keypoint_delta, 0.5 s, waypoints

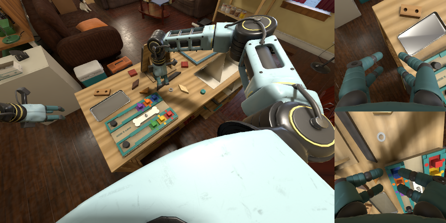R -38 473 445, 0 100 0, 34 0 -94, 25, tips 19 -20 109, 19 21 110, -19 21 110, -19 -22 110. L -494 441 225, -7 90 42, 99 0 17, 32, tips 19 24 131, 19 -23 131, -19 -24 131, -19 24 131. Base. Camera 606, 0 88 48, 100 0 0

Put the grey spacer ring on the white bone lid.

R548505542514501498489501504t500502500i500497500m500497500r500505500 L500500500505500501496500499t500500500i500500500m500499500r500501500 B500500500
